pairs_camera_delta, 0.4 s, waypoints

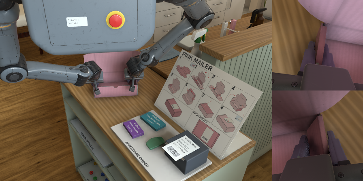R -18 -60 1444, -7 25 97, 100 -5 8, 39. L -220 -41 1434, -8 26 96, 99 -6 10, 13. Base. Camera 801, 1 -83 -56

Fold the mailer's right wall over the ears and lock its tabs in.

R: position x=+4 y=+1 z=+2 rotation rx=+0.1 ry=-0.1 rz=+0.2 grip=-10 | L: position x=-1 y=+5 z=+3 rotation rx=+0.9 ry=-0.1 rz=+0.1 grip=-13 | base forward=+0 left=+0 turn_left=+0.0
